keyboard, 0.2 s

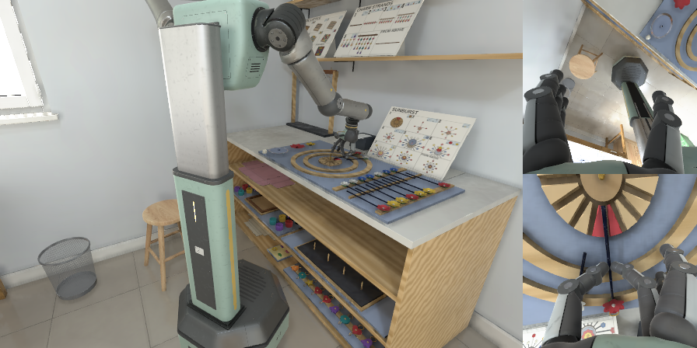R 443 471 1388, -6 99 9, -48 -11 87, 0, tips 0 -10 145, 23 78 145, 0 8 146, -23 80 145. L -224 -7 1562, 0 100 0, 85 0 -53, 126, tips 0 76 145, 23 -74 147, 0 -74 147, -23 -74 147. Base. Camera 1308, -1 38 92, 100 2 0

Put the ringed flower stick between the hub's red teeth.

R> a1 f3 x1
